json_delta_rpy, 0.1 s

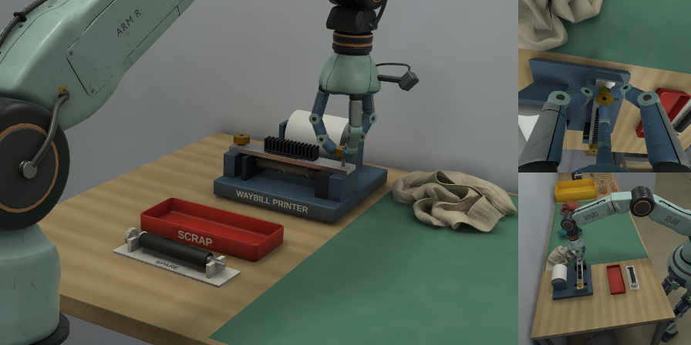R 543 -297 109, -2 0 -100, -76 65 2, 21, tips 0 -18 147, 16 9 146, -17 9 146. Base. Camera -737 -372 519, 93 15 -34, 17 -98 4

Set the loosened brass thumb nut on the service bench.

{"arm": {"rotation": {"roll": 0.0, "pitch": 0.0, "yaw": 0.3}, "grip": 0.05}}
